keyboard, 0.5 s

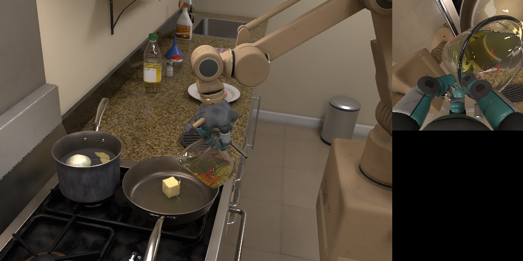R 98 546 921, 24 97 -2, -35 10 93, 6, tips 0 -13 117, 12 7 121, -11 7 120. Camera 1728, 3 49 87, 100 -6 0

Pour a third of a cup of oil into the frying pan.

> x5
